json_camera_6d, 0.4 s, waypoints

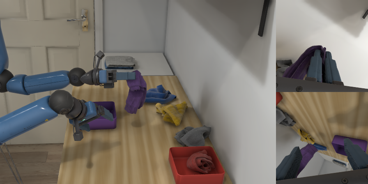R -143 109 1248, 42 35 84, -88 40 27, 89. L -20 -63 1336, 99 -1 -15, -15 7 -99, 9. Base. Camera 1590, 3 -90 -43
{"right": {"position": [-0.143, 0.109, 1.248], "rotation": [0.240, 0.849, -0.471, -0.877, 0.398, 0.270], "gripper": 0.089}, "left": {"position": [-0.020, -0.063, 1.336], "rotation": [-0.025, -0.997, -0.070, -0.147, 0.073, -0.986], "gripper": 0.009}, "base": [0.000, 0.000, 0.000]}

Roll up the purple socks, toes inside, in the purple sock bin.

{"right": {"position": [-0.142, 0.104, 1.269], "rotation": [0.184, 0.882, -0.433, -0.822, 0.380, 0.425], "gripper": 0.089}, "left": {"position": [-0.020, -0.063, 1.336], "rotation": [-0.025, -0.997, -0.072, -0.148, 0.075, -0.986], "gripper": 0.007}, "base": [0.000, 0.000, 0.000]}
